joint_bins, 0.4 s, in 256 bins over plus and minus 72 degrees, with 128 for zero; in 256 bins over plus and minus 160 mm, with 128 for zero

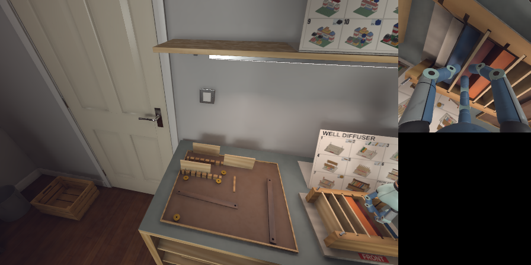R joints 34 40 80 0 53 -129, 484 -351 977, 1 -7 -100, -9 99 -7, 19, tips 0 -18 147, 15 9 146, -15 9 147. Torso joints 307. Base. Camera 55 229 1574, 78 18 -60, 22 -98 0

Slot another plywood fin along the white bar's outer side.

123 121 131 128 133 126 34 128 128 128 128 128 128 128 128 128 128 128 128 128
